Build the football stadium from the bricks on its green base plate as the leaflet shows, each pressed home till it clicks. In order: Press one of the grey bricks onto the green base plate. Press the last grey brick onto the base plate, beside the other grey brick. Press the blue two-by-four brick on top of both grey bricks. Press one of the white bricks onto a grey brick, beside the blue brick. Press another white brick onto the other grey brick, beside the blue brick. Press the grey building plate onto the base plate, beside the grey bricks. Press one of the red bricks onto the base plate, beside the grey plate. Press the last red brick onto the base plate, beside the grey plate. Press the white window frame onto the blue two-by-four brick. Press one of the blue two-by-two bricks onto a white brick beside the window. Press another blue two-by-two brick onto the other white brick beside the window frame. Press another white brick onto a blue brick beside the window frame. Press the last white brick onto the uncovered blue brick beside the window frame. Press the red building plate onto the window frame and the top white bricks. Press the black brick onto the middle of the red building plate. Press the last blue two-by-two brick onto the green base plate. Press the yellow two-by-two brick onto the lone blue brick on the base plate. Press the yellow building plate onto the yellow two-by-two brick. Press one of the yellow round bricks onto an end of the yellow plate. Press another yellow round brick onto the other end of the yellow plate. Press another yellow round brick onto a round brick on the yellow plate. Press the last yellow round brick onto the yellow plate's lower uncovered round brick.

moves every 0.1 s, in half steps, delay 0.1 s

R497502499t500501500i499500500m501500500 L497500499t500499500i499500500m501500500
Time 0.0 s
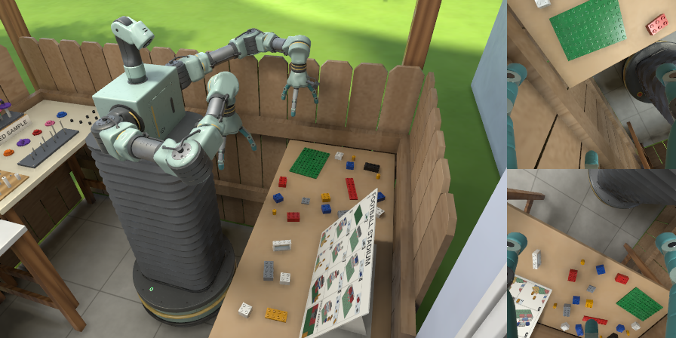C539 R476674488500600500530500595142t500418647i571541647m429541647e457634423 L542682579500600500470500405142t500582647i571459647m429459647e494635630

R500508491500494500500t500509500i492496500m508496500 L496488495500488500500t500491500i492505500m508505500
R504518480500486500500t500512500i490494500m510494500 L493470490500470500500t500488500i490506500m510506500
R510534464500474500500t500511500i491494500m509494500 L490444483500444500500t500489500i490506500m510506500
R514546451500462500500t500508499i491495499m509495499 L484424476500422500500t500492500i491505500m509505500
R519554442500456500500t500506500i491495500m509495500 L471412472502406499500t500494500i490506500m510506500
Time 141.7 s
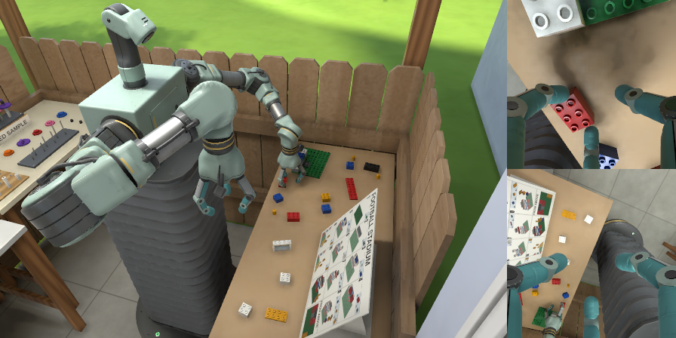C539 R484632385500600500411499545060t500462646i533519647m467519646e430589341 L530745529499600500599501484056t500537646i531482646m470482646e497659585

hold
hold
hold
Lt500491500i493504500m507504500
L498502501499500498500t500488500i490506500m510506500
Lt500488500i490506500m510506500
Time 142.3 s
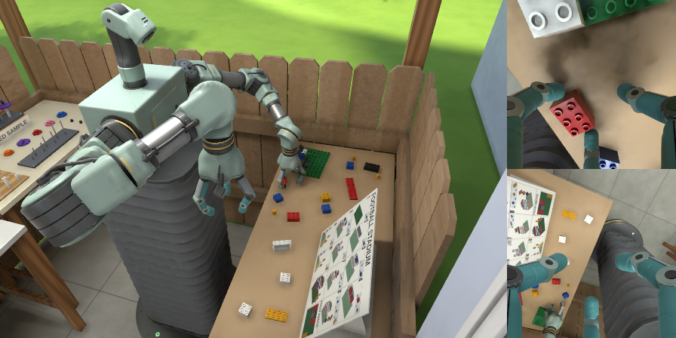C539 R484632385500600500411500545060t500462646i533519647m467519646e430589341 L530746529500600500599500484061t500537647i534481647m466481647e497659585

Lt500494500i490506500m510506500
Lt500495500i501499500m499499500
Lt500498499i495502498m505501498
Lt500495498i490504496m510504496
Lt500493497i486506495m514506495
hold
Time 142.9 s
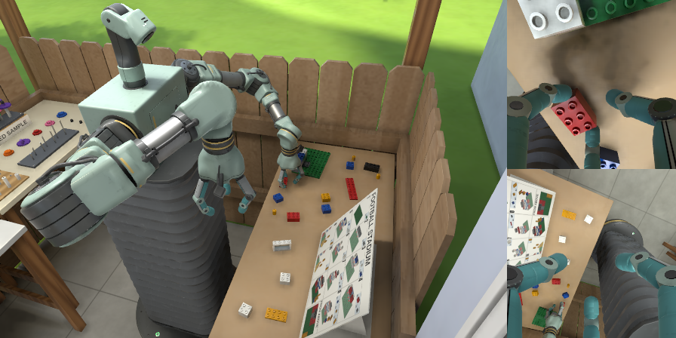C539 R484632385500600500411500545060t500462646i533519647m467519646e430589341 L530746529500600500599500484046t500526646i530485647m470485647e497659585

Lt500497499
hold
hold
hold
L498484501
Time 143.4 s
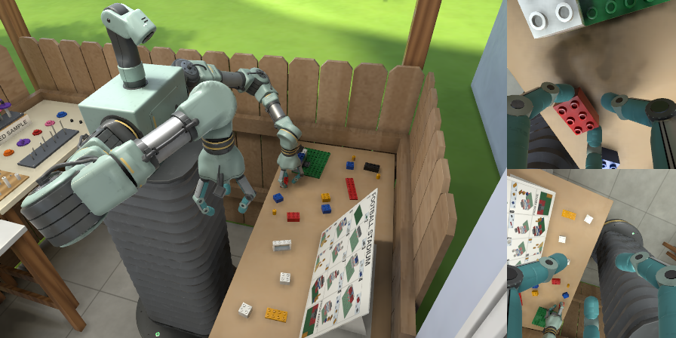C539 R484632385500600500411500545060t500462646i533519647m467519646e430589341 L529746529500600500599500484040t500520644i529488646m471487646e497659585

L500468500
L504446505
L514438511500502500500
L545438534501514502500
L577446559503526505500
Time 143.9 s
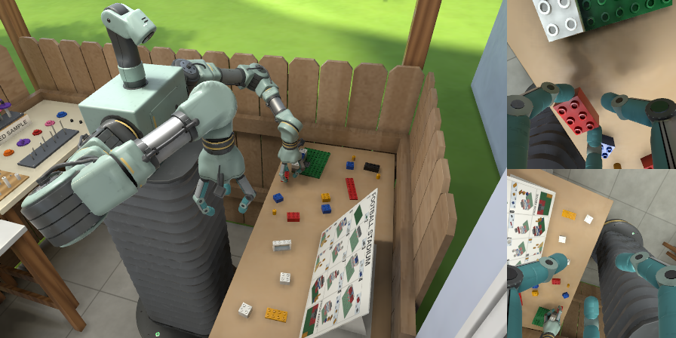C539 R484632385500600500411499545060t500462646i533519647m467519646e430589341 L531737530500600500599499484040t500520644i529488646m471488646e497655587

L603462577503536507500
L607478580502536508500
L583500562500528504500
L550514540501516502500
L520516519502508499500
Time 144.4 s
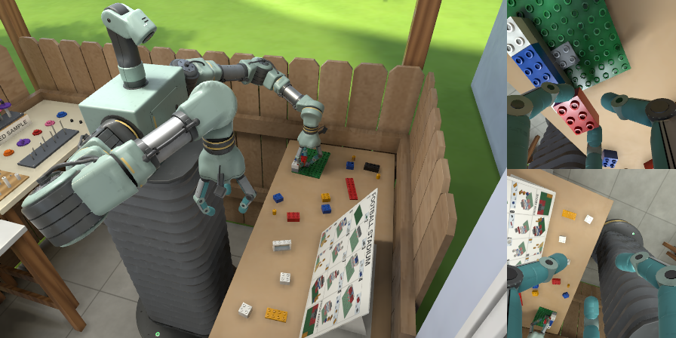C539 R484632385500600500411499545060t500462646i533519647m467519646e430589341 L551732545496600501592504462040t500520644i529488646m471488646e501649586

hold
hold
hold
hold
hold
hold
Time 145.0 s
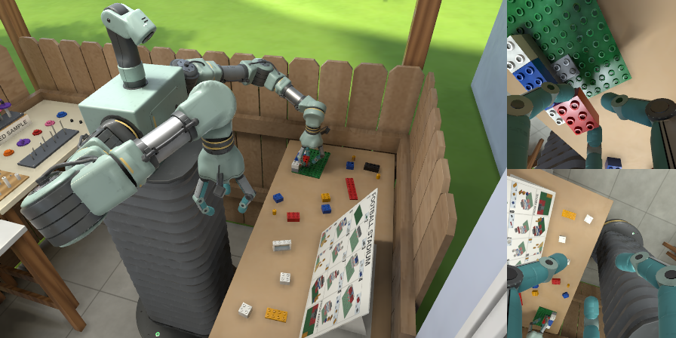C539 R484632385500600500411500545060t500462646i533519647m467519646e430589341 L552733547496600502592504460040t500520644i529488646m471488646e502649585

hold
hold
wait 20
L498508501501500502500
L496516502
L496528502
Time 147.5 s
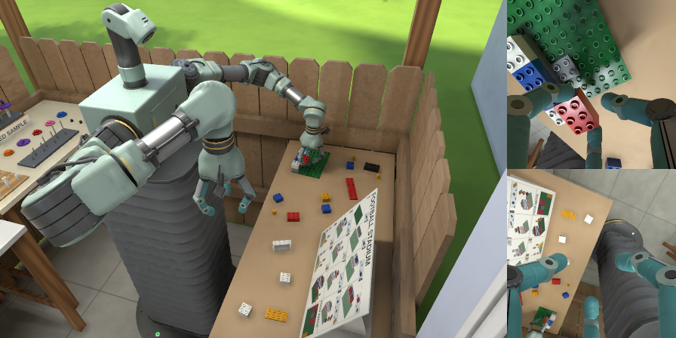C539 R484632385500600500411500545060t500462646i533519647m467519646e430589341 L553733547496600502592505460040t500520644i529488646m471488646e502649585

L496536502
L498542501500498500500
L498544501
L498536501
L496526502
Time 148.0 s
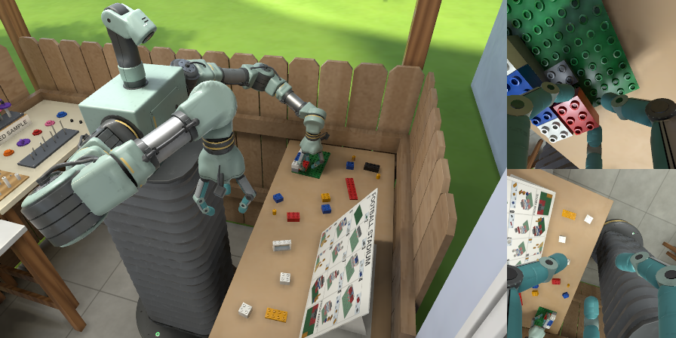C539 R484632385500600500411500545060t500462646i533519647m467519646e430589341 L552741547495600502592506461040t500520644i529488646m471488646e502653582

L498514501
L498508501
L498504501
L499502503
L498502505
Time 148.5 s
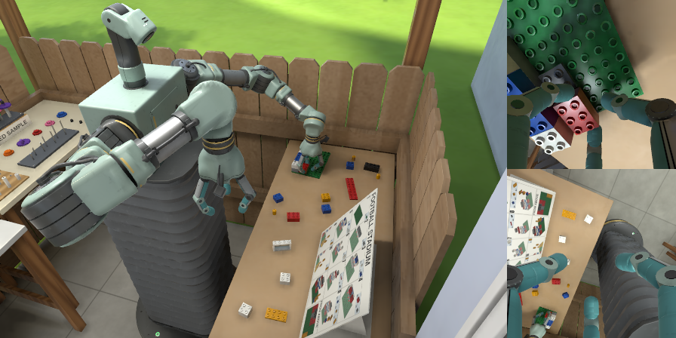C539 R484632385500600500411500545060t500462646i533519647m467519646e430589341 L552744547495600502592506461040t500520644i529488646m471488646e502655581

hold
L495500503
L494500501
L493500499
L496502495
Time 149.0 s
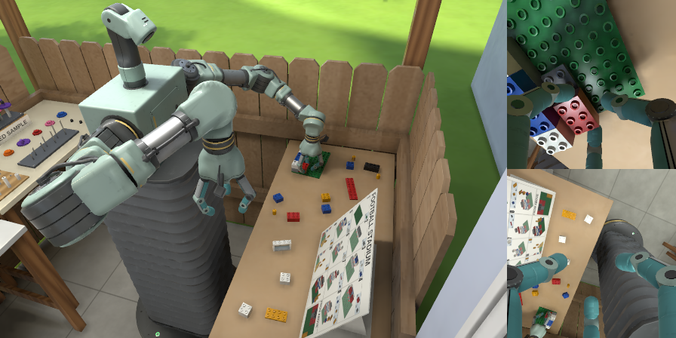C539 R484632385500600500411499545060t500462646i533519647m467519646e430589341 L552744548495600502592506461040t500520644i529488646m471488646e502655582

hold
L500502496
L500502500
L501502502
L499502503
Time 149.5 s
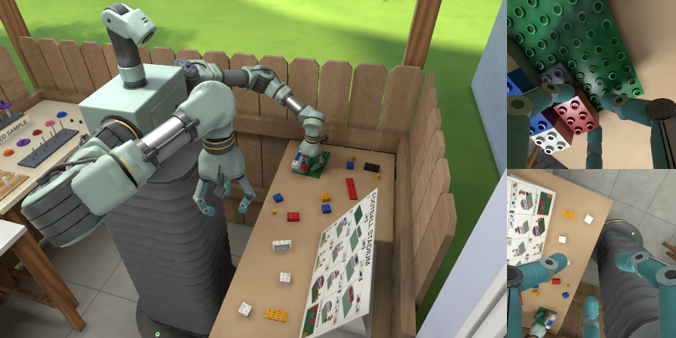C539 R484632385500600500411499545060t500462646i533519647m467519646e430589341 L552744547495600502592506461040t500520644i529488646m471488646e502655581

L499504503
hold
hold
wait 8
L496500502
L497498504499502498500
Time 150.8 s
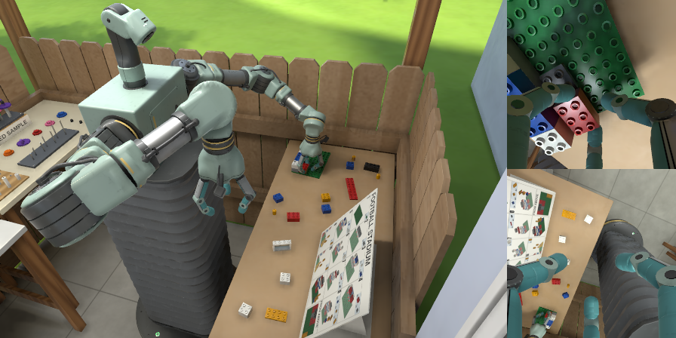C539 R484632385500600500411499545060t500462646i533519647m467519646e430589341 L552744548495600502592506461040t500520644i529488645m470488646e502655581

Li488502497
hold
L498502501
L499502503
L497502504
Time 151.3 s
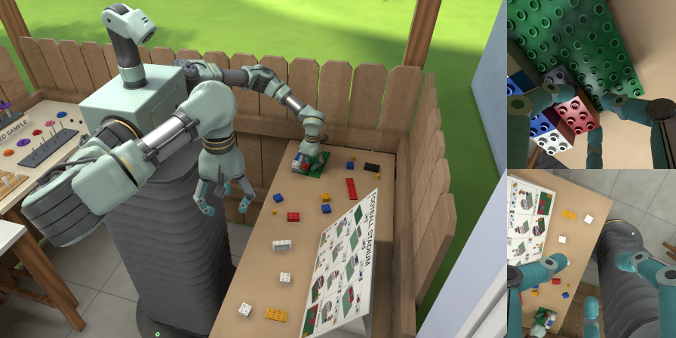C539 R484632385500600500411499545060t500462646i533519647m467519646e430589341 L552744548496600502592505460040t500520644i529488646m470488646e502655582

L495502504
L495502503
L494502501
L494502496
L496502495
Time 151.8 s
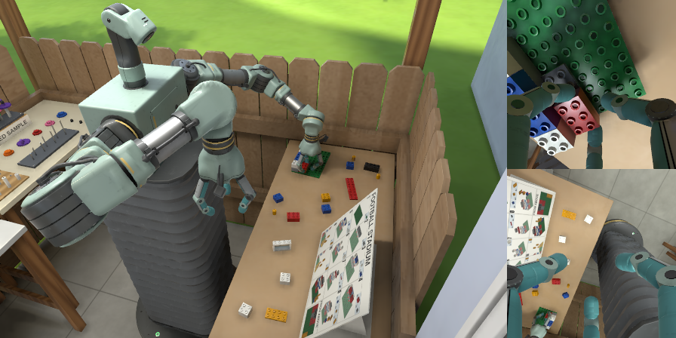C539 R484632385500600500411500545060t500462646i533519647m467519646e430589341 L552744549496600502592505460040t500520644i529488646m470488646e501655583

L499502494
hold
L502502499m513502497
L499502503
L499504503
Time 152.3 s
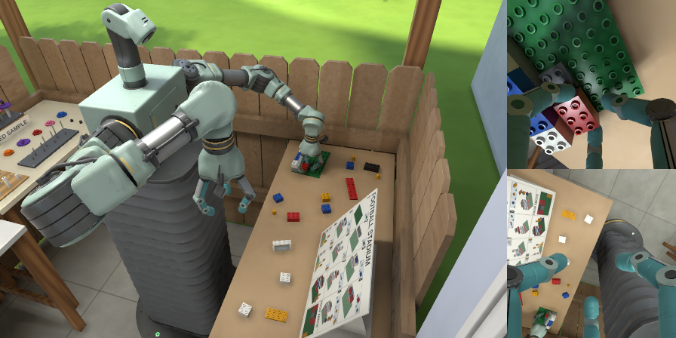C539 R484632385500600500411500545060t500462646i533519647m467519646e430589341 L552744548495600502592505460040t500520644i529488646m470488646e502655582

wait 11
L497502504
L497500504
L498500505501500502500
L499502503
L501502502
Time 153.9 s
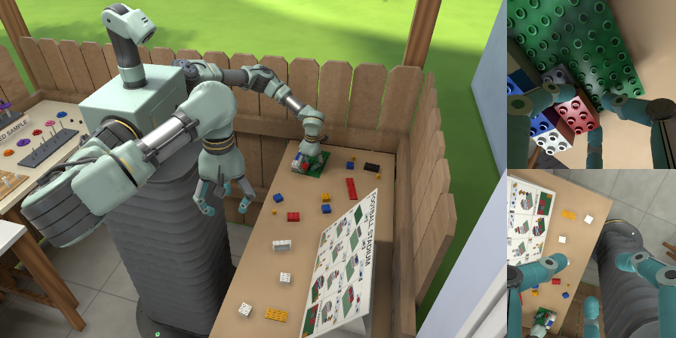C539 R484632385500600500411499545060t500462646i533519647m467519646e430589341 L552744549495600502592505460040t500520644i529489646m470488646e502655582

L499502503
L498502505
hold
L495502504
L494502501
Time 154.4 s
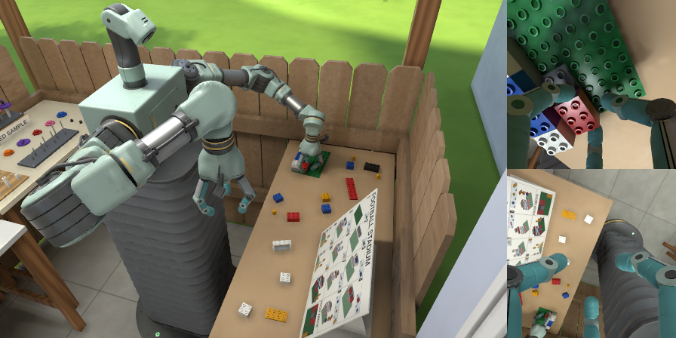C539 R484632385500600500411500545060t500462646i533519647m467519646e430589341 L552744549495600502592506460040t500520644i529488646m470488646e502655582

L493502499
L496502495
hold
L500504496
hold
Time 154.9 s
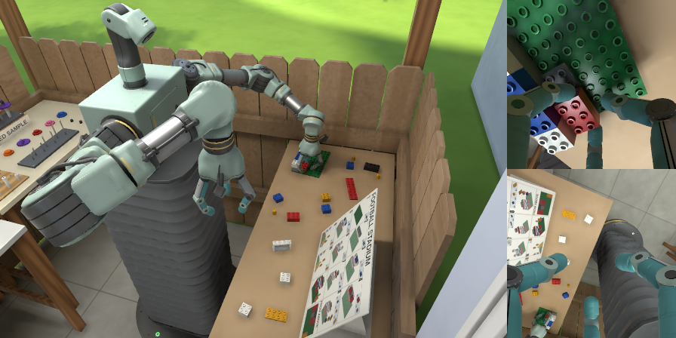C539 R484632385500600500411500545060t500462646i533519647m467519646e430589341 L552744549495600503592506460040t500520644i529489646m471488646e502655582

L500504500
hold
L498506501
hold
hold
hold
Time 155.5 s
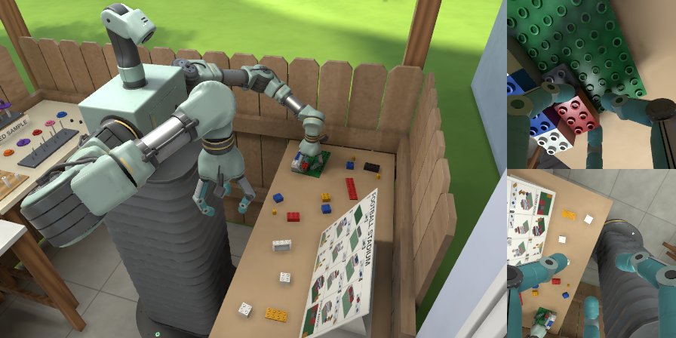C539 R484632385500600500411500545060t500462646i533519647m467519646e430589341 L552744549495600503592506460040t500520644i529488645m471488646e502655582

hold
hold
hold
hold
hold
hold
hold
L498502501500500500500
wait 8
Lt500501500i489502498m512503497
Lt500506501i494500499m507500498
Lt500513502i500496500m501497500
Lt500514502i503494501m498495500
